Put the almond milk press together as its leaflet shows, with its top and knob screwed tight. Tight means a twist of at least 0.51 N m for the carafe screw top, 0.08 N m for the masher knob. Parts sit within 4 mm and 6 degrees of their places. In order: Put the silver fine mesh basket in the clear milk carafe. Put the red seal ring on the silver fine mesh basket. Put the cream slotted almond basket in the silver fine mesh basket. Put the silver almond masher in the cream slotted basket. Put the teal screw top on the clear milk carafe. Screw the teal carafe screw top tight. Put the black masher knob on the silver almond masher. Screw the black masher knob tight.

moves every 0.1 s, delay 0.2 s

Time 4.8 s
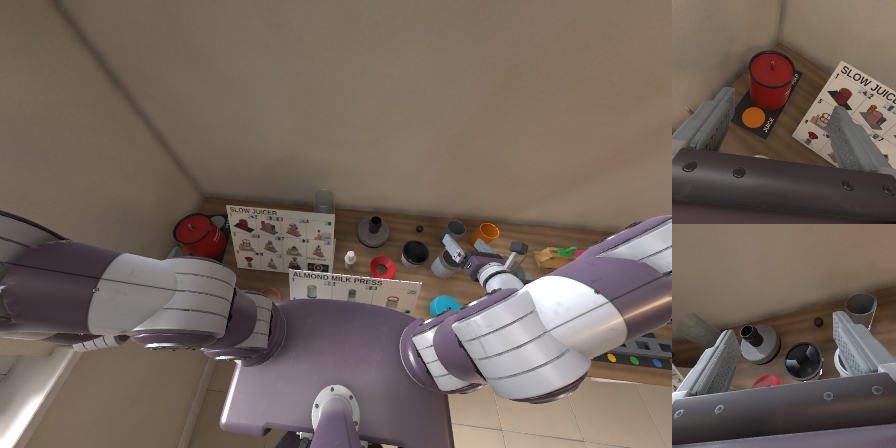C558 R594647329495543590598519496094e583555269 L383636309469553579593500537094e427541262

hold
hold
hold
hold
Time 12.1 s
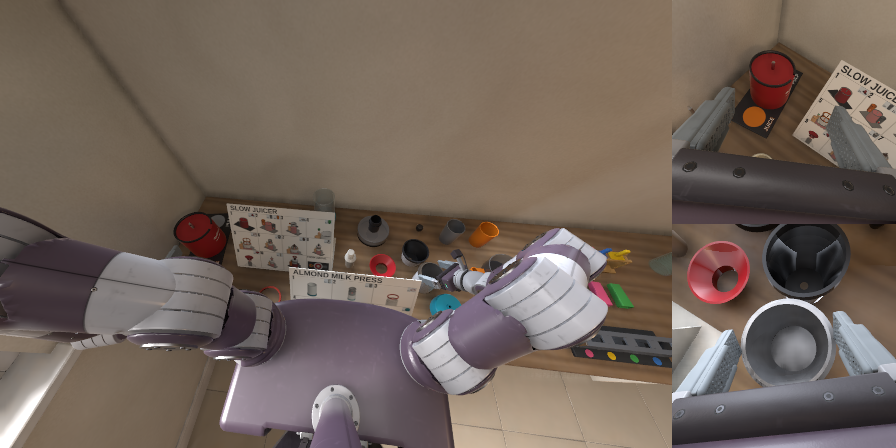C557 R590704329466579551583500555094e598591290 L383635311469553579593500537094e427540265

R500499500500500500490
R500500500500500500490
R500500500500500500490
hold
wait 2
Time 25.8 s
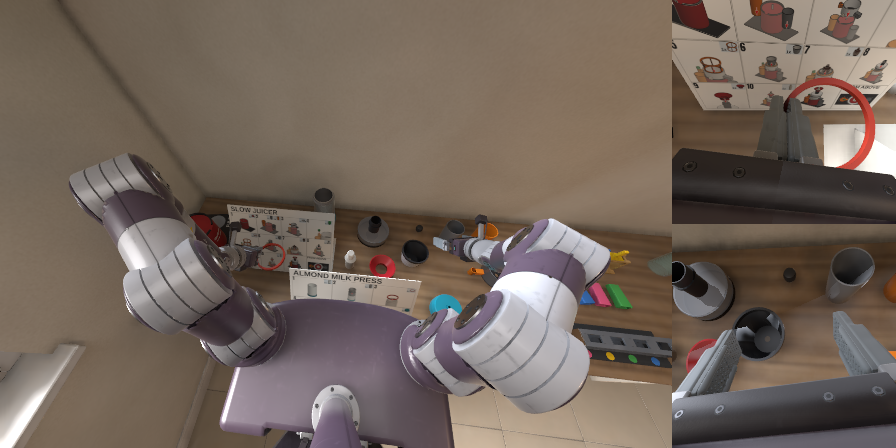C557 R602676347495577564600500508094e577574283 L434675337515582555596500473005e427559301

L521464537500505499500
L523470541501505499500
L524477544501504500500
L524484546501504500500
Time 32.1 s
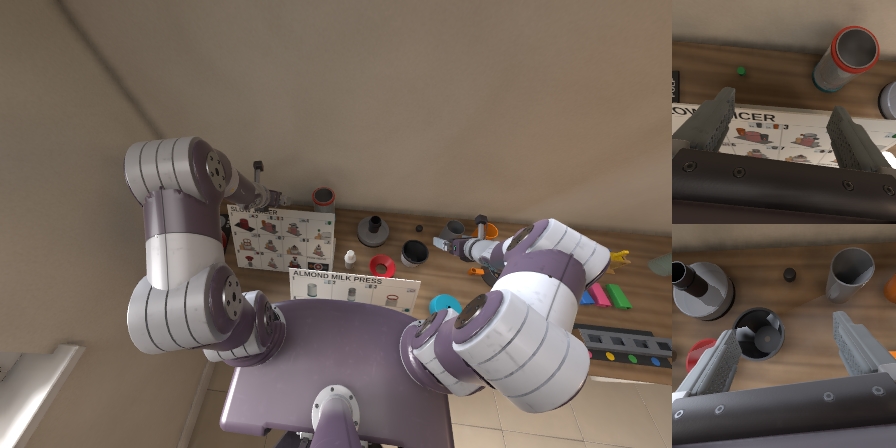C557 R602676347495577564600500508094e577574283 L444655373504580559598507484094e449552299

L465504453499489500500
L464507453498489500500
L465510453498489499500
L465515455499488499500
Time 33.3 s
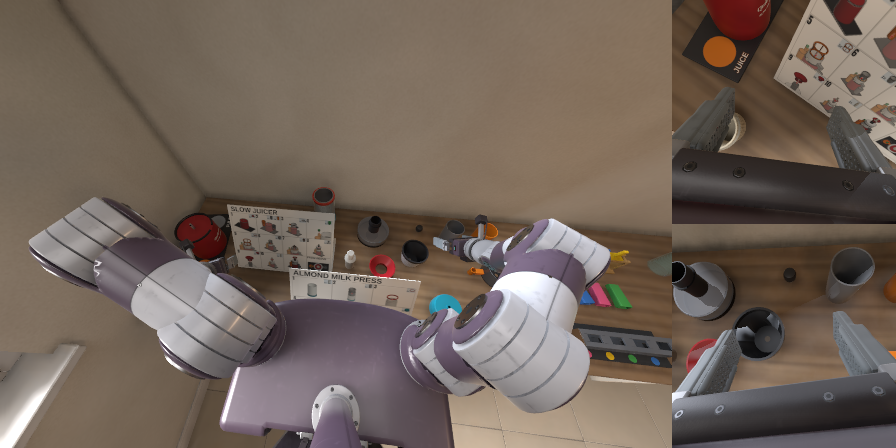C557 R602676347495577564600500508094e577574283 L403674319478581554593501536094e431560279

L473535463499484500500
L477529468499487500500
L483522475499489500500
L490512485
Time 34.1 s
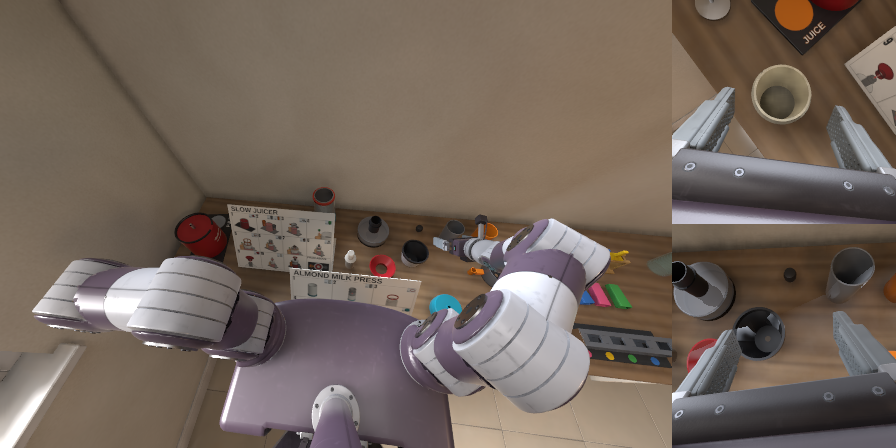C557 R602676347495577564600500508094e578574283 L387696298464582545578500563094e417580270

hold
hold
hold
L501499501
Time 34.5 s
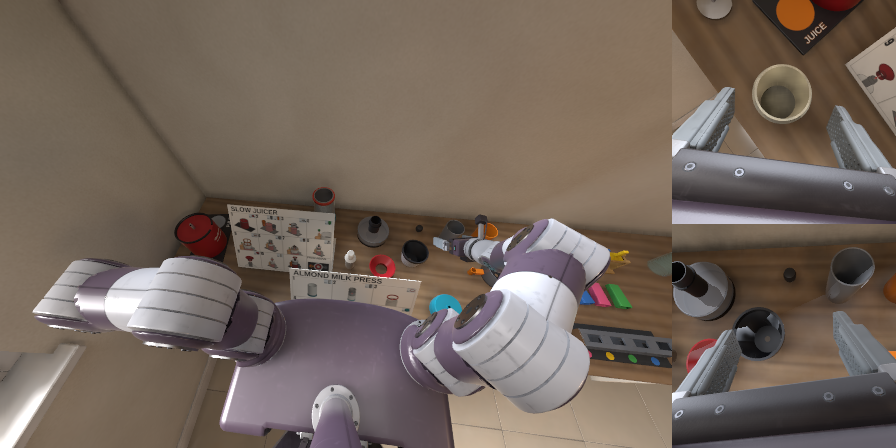C557 R602676347495577564600500508094e577574283 L387696298464582545577500563094e417580270

hold
hold
L500500500
hold
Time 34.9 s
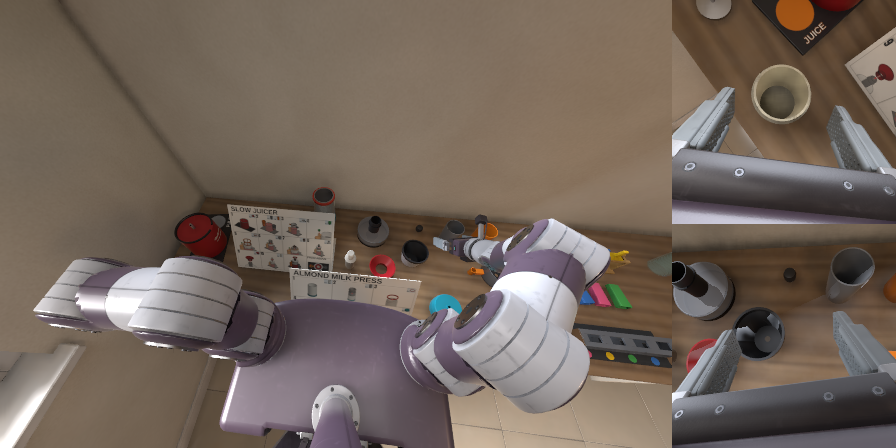C557 R602676347495577564600500508094e577574283 L387696298464582545577500563094e417579271

hold
L497508504e492507504
L494516509e484515509
L492520511
Re500499500 L491520511e484520511
L492518509
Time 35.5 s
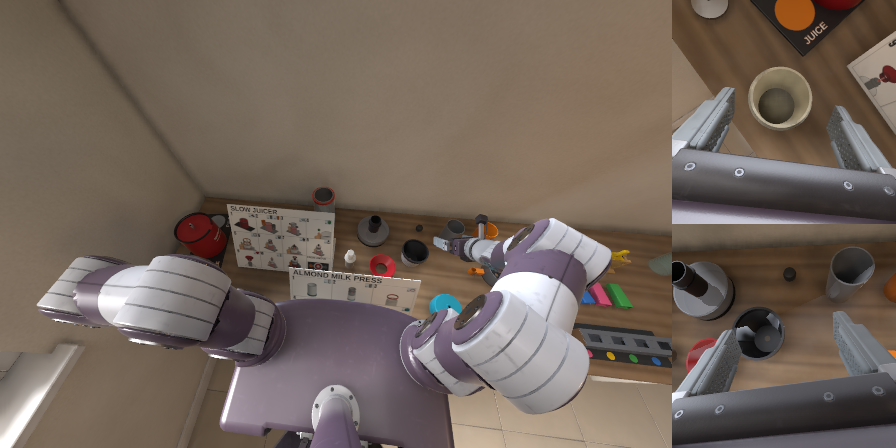C557 R602676347495577564600500508094e577574283 L386699301464582545578500563094e413582273

L494515508
L495512506
L496511506
L497506504
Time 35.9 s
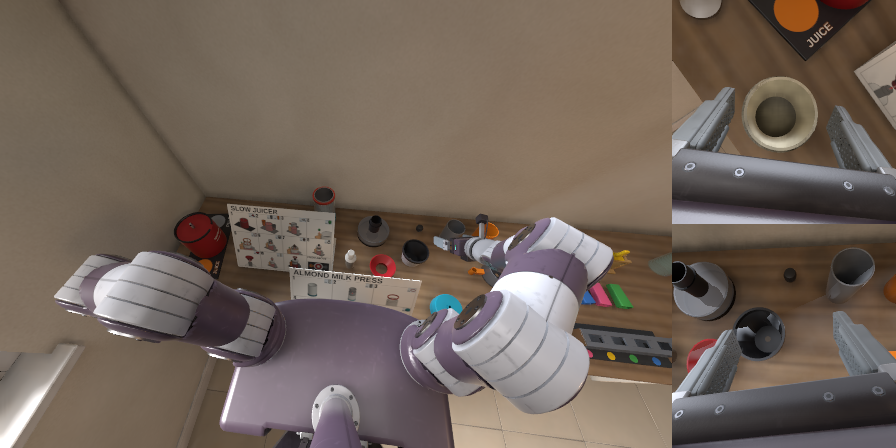C557 R602675347495577564600500508094e578573283 L383707304464582545578500563094e409589276

L499502501
hold
L501499499500500500460
L500499499500500500460
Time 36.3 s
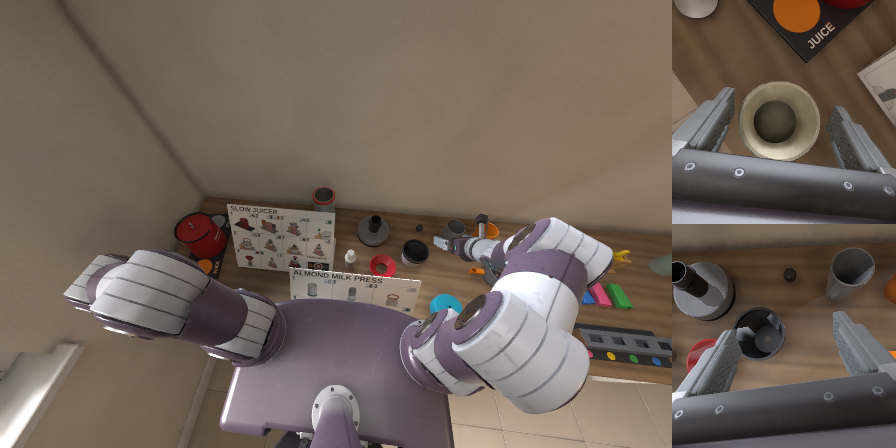C557 R602675347495577564600500508094e578573283 L382709306464582545578500563094e408593278

L500499500500500500460
L500499500500500500490
L500499500500500500490
L500499499500500500490
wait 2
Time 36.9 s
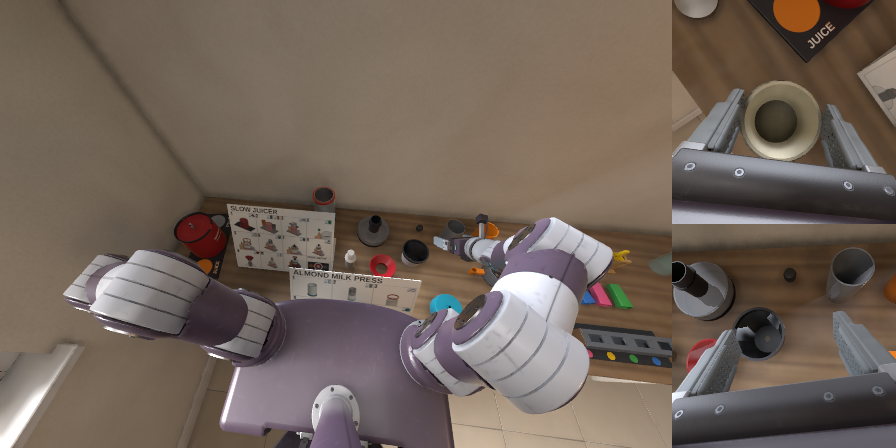C557 R602675347495577564600500508094e578573283 L381709306464582545578500563077e408593278

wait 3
L501487501
L502473503
L503463508500504500500
L506458515500508500500
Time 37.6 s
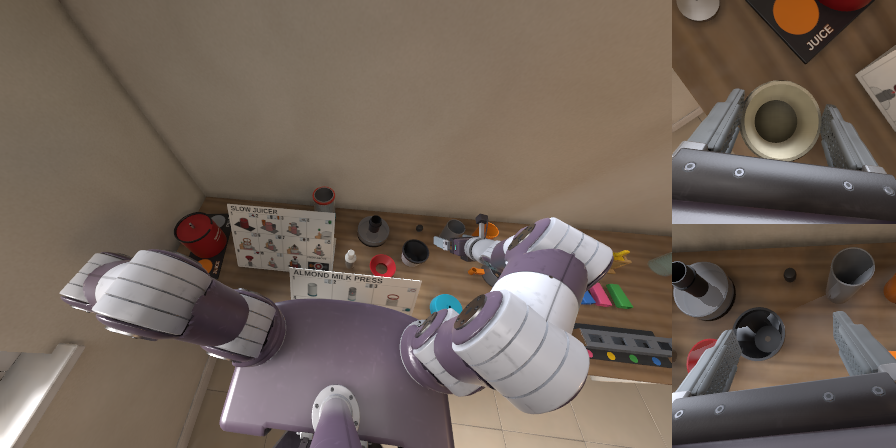C557 R602675347495577564600500508094e578573283 L382706306464582544577500563077e409591278

L508454522500511500500
L510452527501512500500
L510452529501513499500
L510452530501514499500
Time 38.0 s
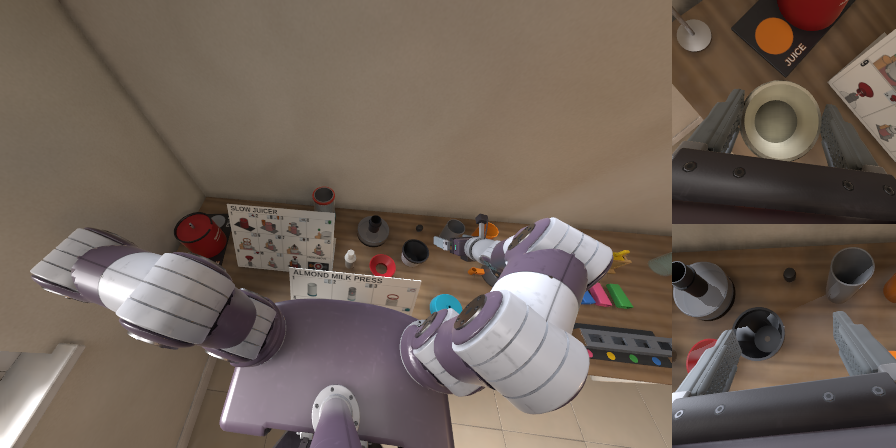C557 R602675347495577564600500507094e577573283 L384688313468582548584501554077e414575280

L510452529500514500500
L511452529500514500500
L511452529501513499500
L511452529501513499500
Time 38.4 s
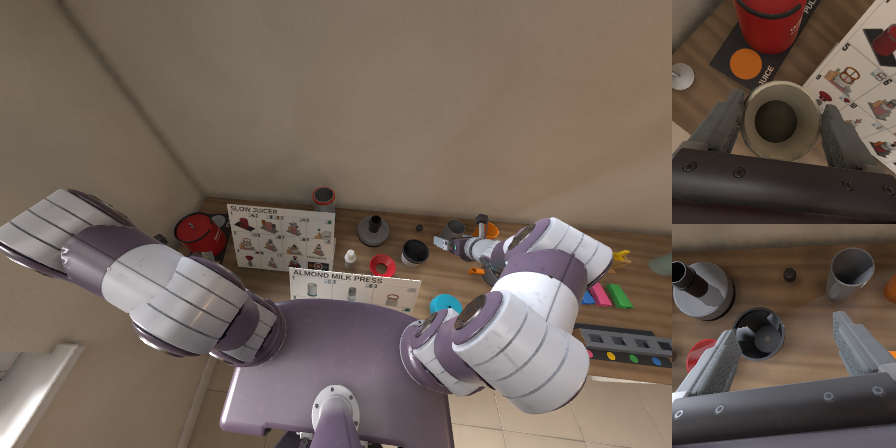C557 R602675347495577564600500507094e577573283 L388668325478582552593501538077e423558282

L511452528501514499500
L511453529501514499500
L514455531500514499500
L517458534500515500500
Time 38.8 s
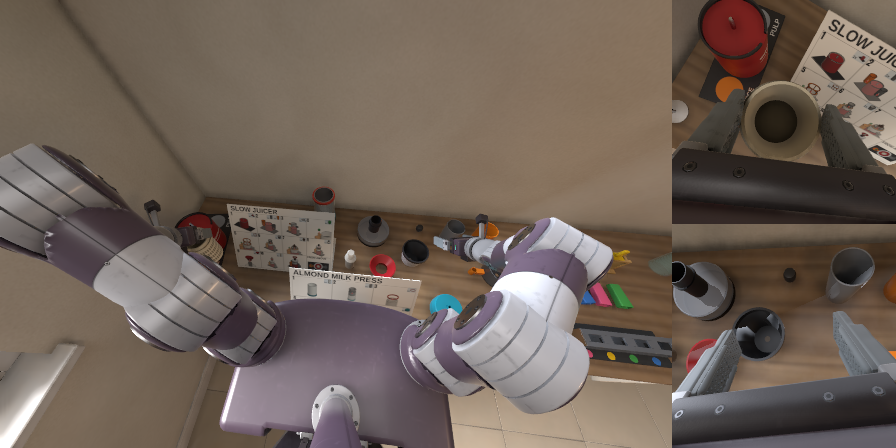C557 R602675347495577564600500508094e577573283 L392648337488582556598500520077e429544283

L521462537501516500500
L525467539501516500500
L529474541500517499500
L532480543500518499500
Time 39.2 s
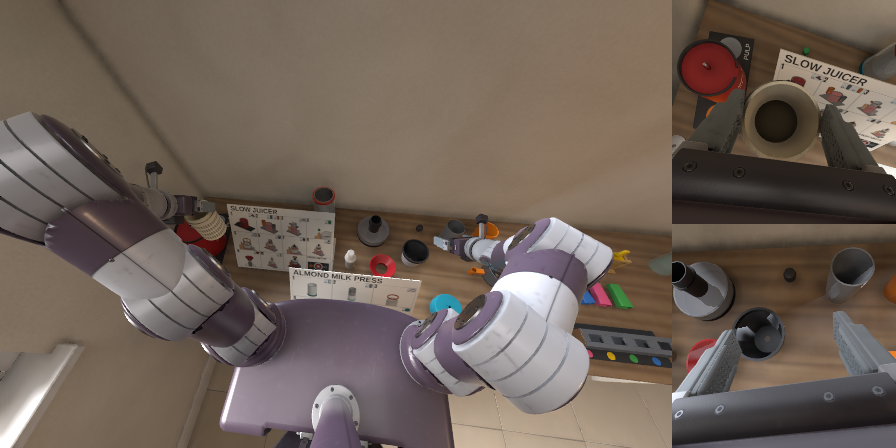C557 R602675347495577564600500508094e577573283 L400632351500582557600500499077e435536284

L535487543501518499500
L536493543501518500500
L537496543501517500500
L538498542501517499500
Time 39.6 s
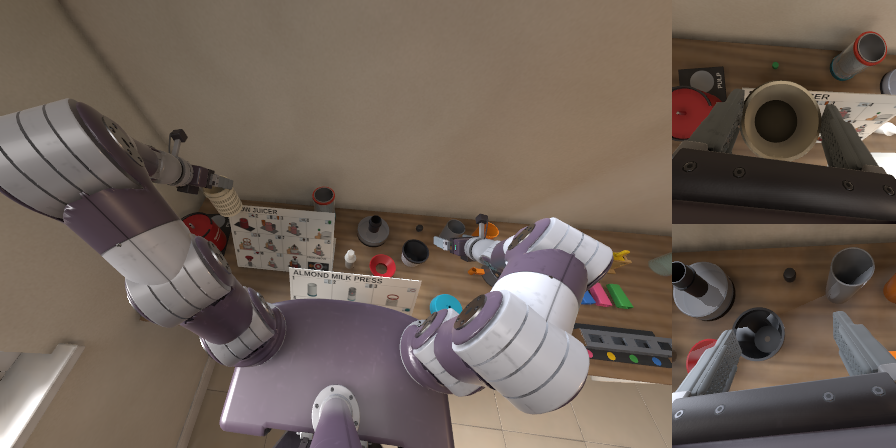C557 R602675347495577564600500508094e577573283 L413625369515583554597500474077e437537290

L539500541502517499500
L539503540501517499500
L540507537501518500500
L541513533501518500500
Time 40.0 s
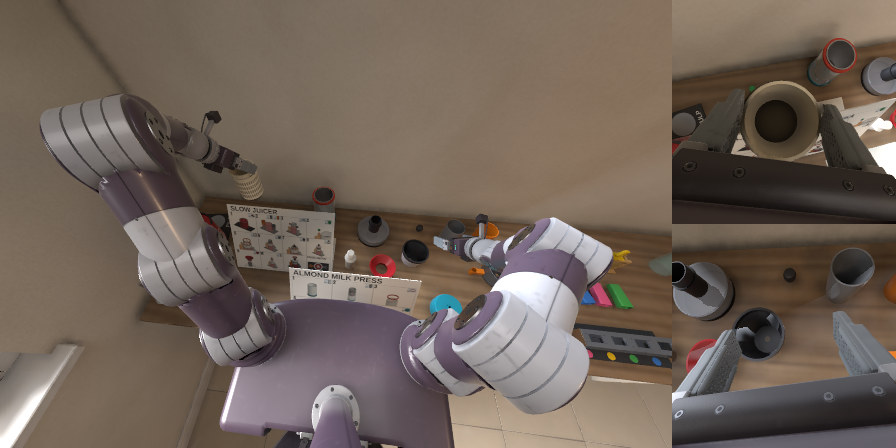C557 R602675347495577564600500507094e577573283 L429625387528582549587500451077e438542302

L542521527501517499500
L541528522501515499500
L540534516501514499500
L538538510501513500500
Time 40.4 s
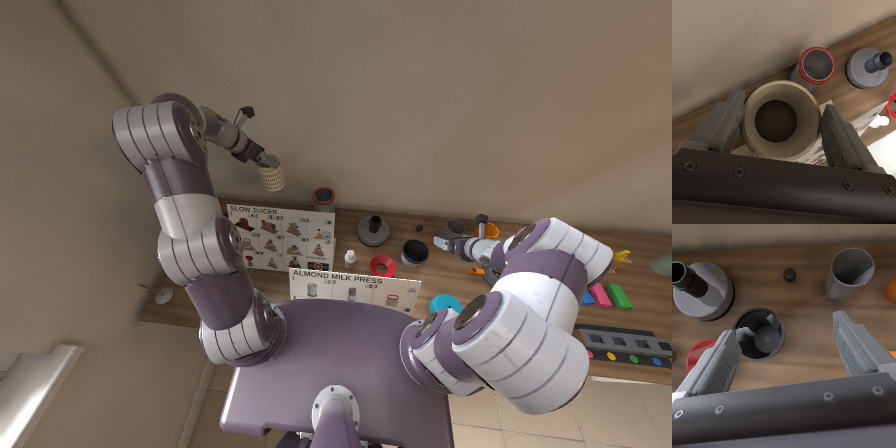C557 R602676347495577564600500508094e577573282 L446633400539583540572499431077e440550316

L535541505501512500500
L532541501501510500500
L526535499501508499500
L519526499501506499500
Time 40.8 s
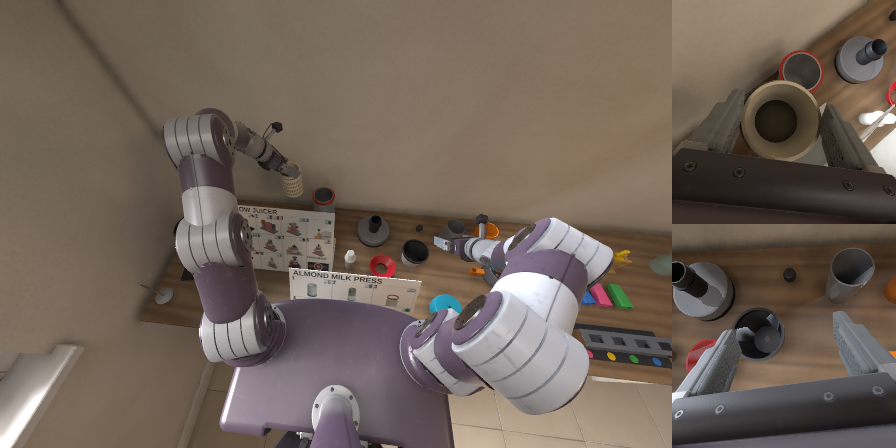C557 R602676346495577564600500507094e577573282 L461649404546582533559500419077e444561327

L510514499500504500500
hold
L500499498
hold
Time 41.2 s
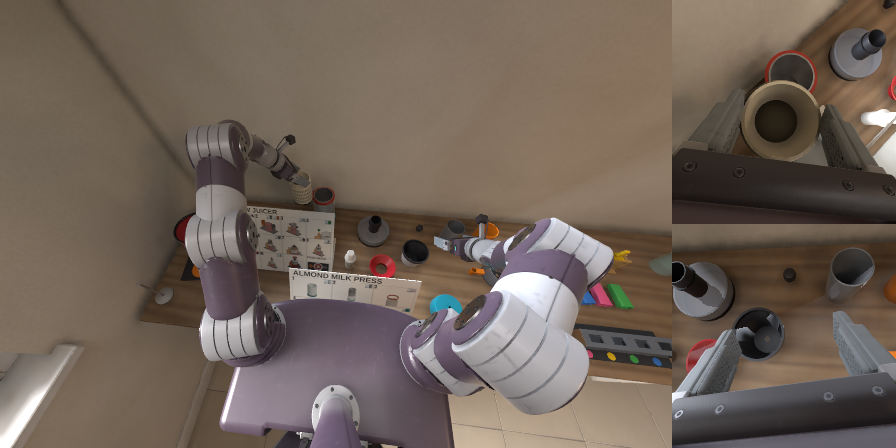C557 R602676346495577564600500508094e577573282 L468658404549582530552500415077e446568332

L502499499
L513500504
L525500509501500500500
L537501512
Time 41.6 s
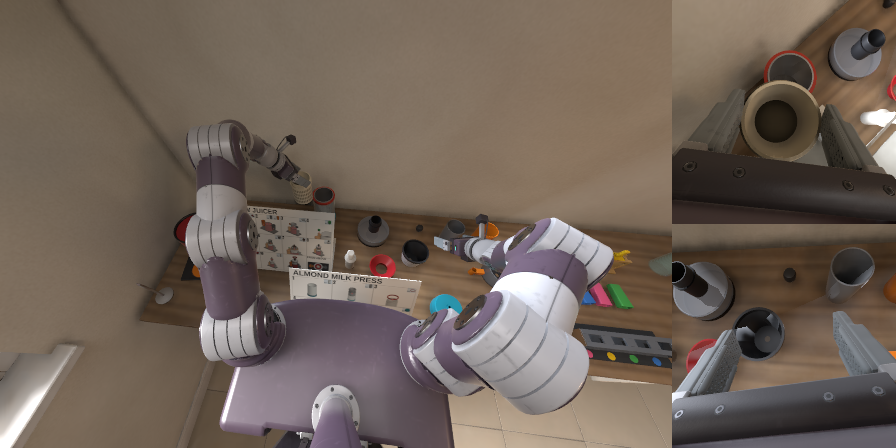C557 R602675347495577564600500508094e577573282 L469658404549582530552500415077e447568332

L542501514501500499500
L536503511501500499500
L525505508
L512509504
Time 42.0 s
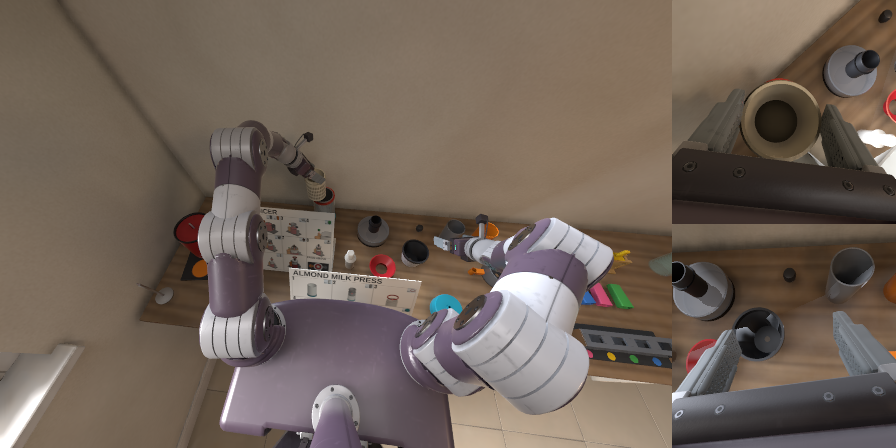C557 R602676346495577564600500507094e577573282 L484659410549582530552500415077e454572335

L503513500
L499519499
L499525499
L500534499
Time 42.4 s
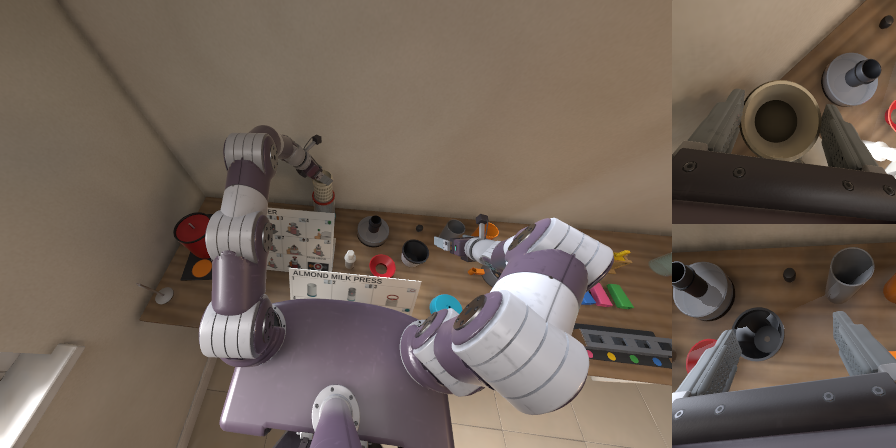C557 R602676346495577564600500508094e577573282 L489664412549582530552500415077e458576337

L500540499
L499537499
L499530499
L499520498
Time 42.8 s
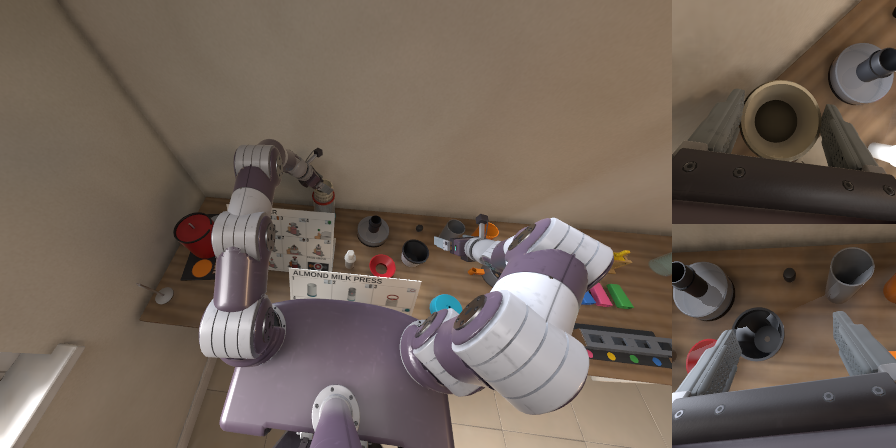C557 R602676346495577564600500508094e577573282 L489679412549582530552500415077e458586341

L499513498
L499505499
hold
hold
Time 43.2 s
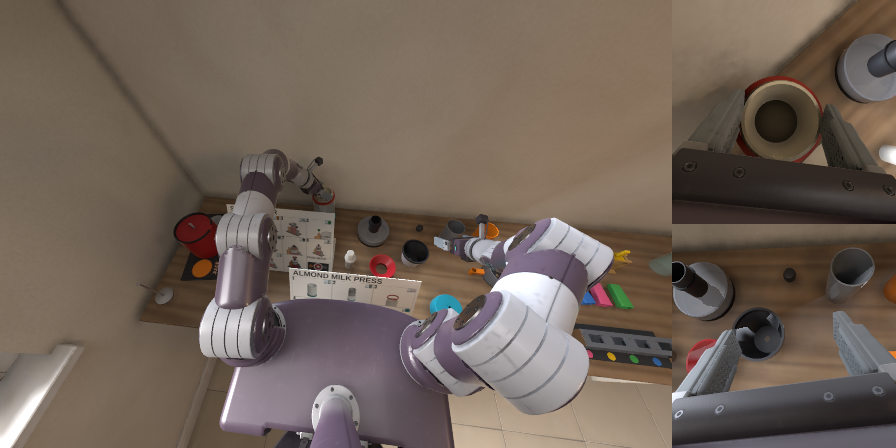C557 R602676346495577564600500508094e577573282 L489688411549582530552500415077e458593343

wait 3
L499499498
hold
L499499498
hold
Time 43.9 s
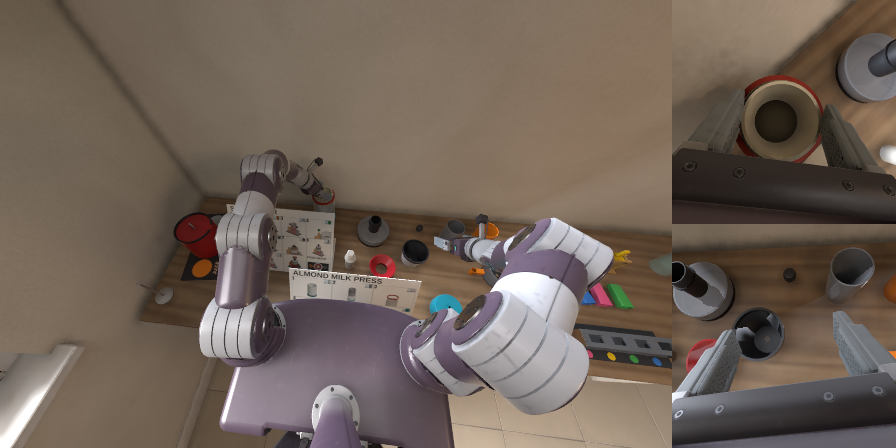C557 R602676346495577564600500508094e577573282 L488688411549582530552501415077e458593343

hold
L499498499
L499498500
hold
L499499499500500500517
hold
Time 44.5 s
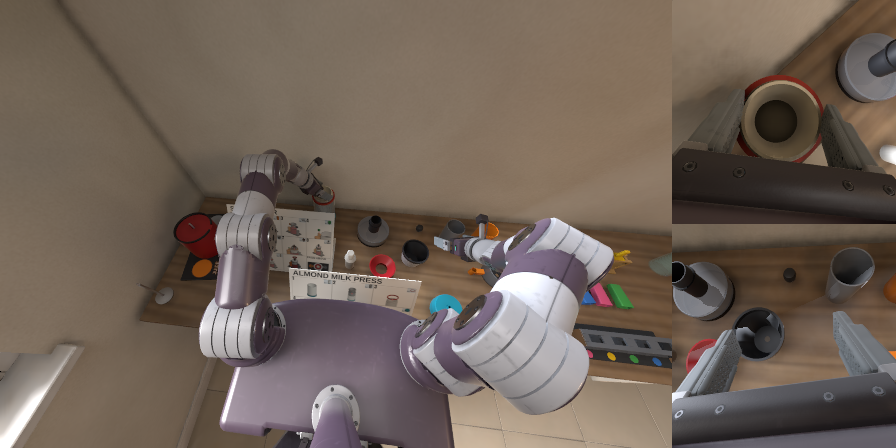C557 R602676346495577564600500508094e577573282 L488688412549582530552500415077e458593343

hold
hold
L499498498
L493489495
L486478493501499500460
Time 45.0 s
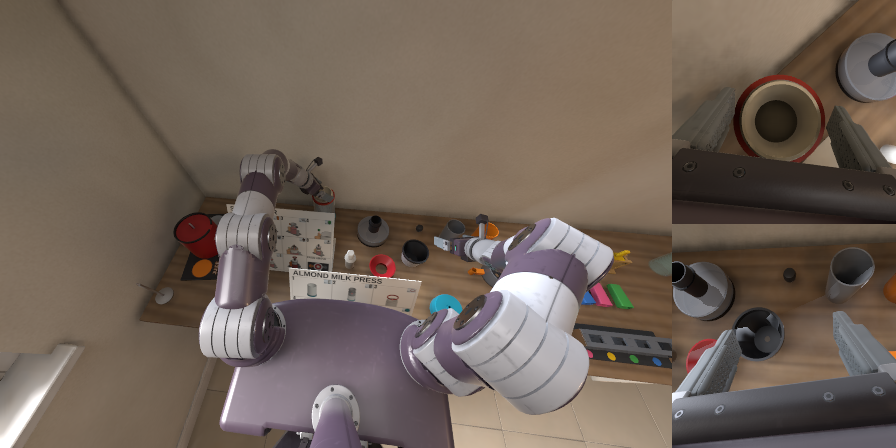C557 R602676346495577564600500508094e577573282 L488688412549582530552500415094e458593343

L477470493500497500460
L471466494500494500473
L464463498500491499500
L459462502500488499500
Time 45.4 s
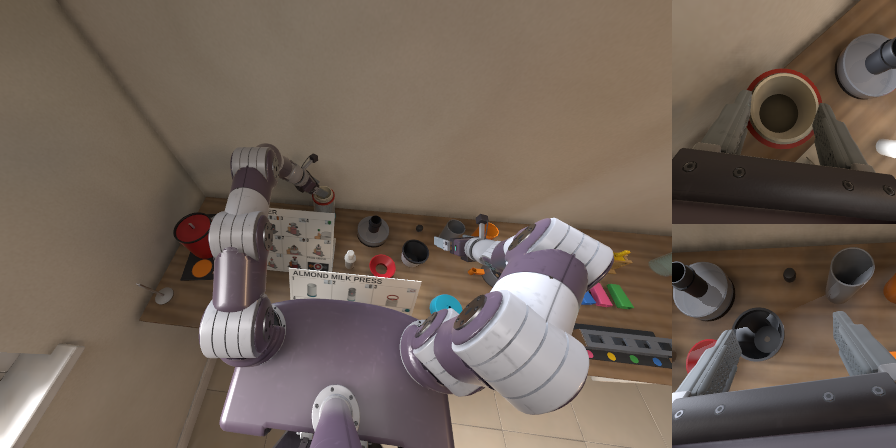C557 R601676346495577564600500508094e577573282 L483680410548581532554501416053e455585340

L455464501500487500500
L453467497500487500500
L452472491500486500500e481474484
L451478485500485500500e481475483
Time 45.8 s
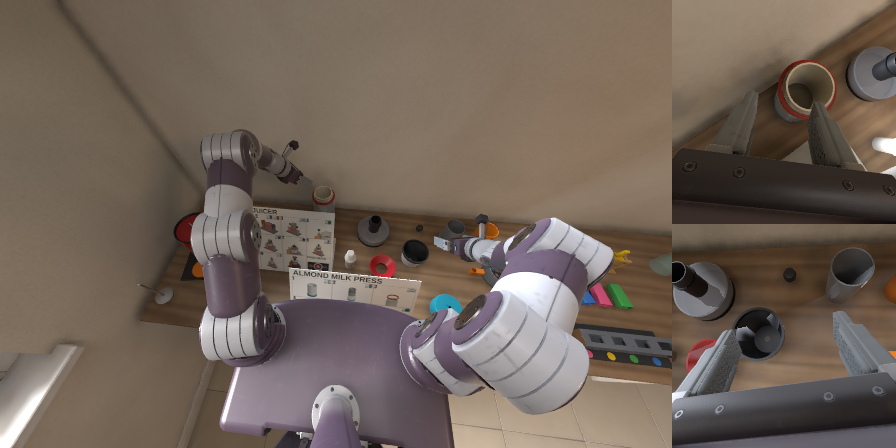C557 R602676346495577564600500508094e577573282 L467665410543581540567501425052e447573335

L451485480500484500500e482478481
L451490476499482500500e483482480
L451493473500481500500e484483479
L450496470500481500500e484485479
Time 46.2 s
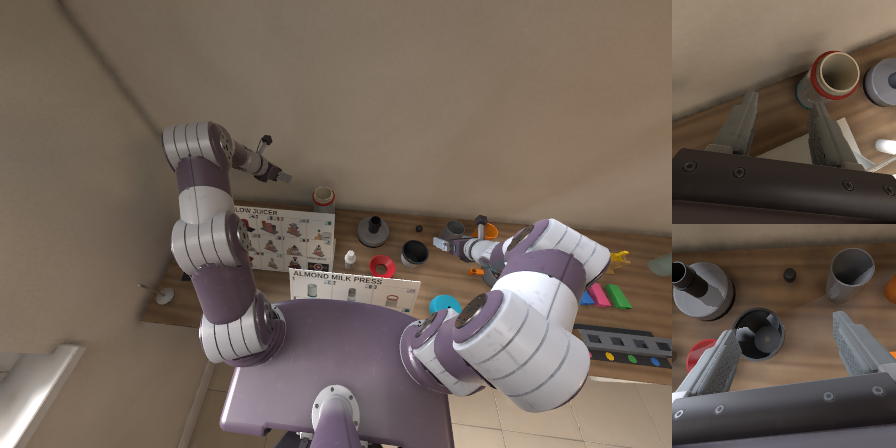C557 R602677347495577564600500508094e578574283 L447657405535580549581501441052e439564327

L450499468500482501500e483488480
L450500468500483501500
L450500467500483500500
L451500466499482500500
